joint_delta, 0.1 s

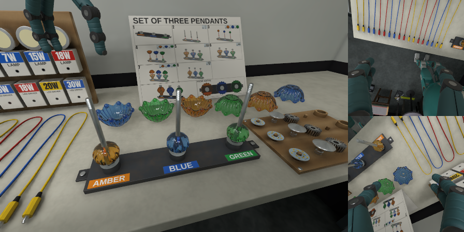R joints 112 16 -83 48 104 -90 1, 547 62 208, -1 0 -100, 60 80 -1, 107, tips 0 -63 146, 12 62 147, -12 61 147. L joints 10 125 10 117 -55 82 -55, 335 372 292, 0 0 -100, 7 -100 0, 126, tips 0 75 145, 12 -74 147, -12 -74 147. Torso joints 470. Base. Head -18 32. Camera 193 -27 242, 80 -26 -53, -31 -95 0

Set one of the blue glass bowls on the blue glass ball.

R479511493505491516621501t500500500i500500500m500500500 L501500500500500500500500 B500500500
